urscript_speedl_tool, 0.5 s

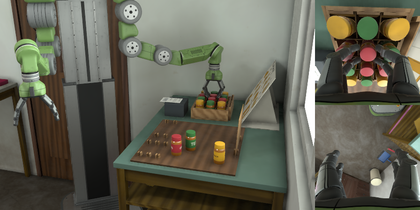R -467 481 1229, 0 100 0, 95 0 30, 126, tips 18 -74 147, 18 74 147, -18 74 147, -18 -74 147. L 304 611 1875, 0 100 0, 96 0 -27, 36, tips 18 26 146, 18 -26 146, -18 -26 146, -18 26 146. Base. Camera 1502, -1 33 94, 100 2 0

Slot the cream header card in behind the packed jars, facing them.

speedl(in_tool([0.000, 0.000, 0.000, 0.00, 0.00, 0.00]), a=5) # right
rq_move(0) # right
set_thumb([0.000, 0.000, 0.000]) # right
set_index([0.000, 0.000, 0.000]) # right
set_middle([0.000, 0.000, 0.000]) # right
set_ring([0.000, 0.000, 0.000]) # right
speedl(in_tool([-0.039, 0.014, -0.154, 0.00, 0.00, 0.00]), a=5) # left
rq_move(203) # left
set_thumb([-0.001, -0.015, 0.000]) # left
set_index([0.000, 0.017, 0.000]) # left
set_middle([0.000, 0.016, 0.000]) # left
set_ring([0.000, -0.017, 0.000]) # left
set_base([0.000, 0.000, 0.000])
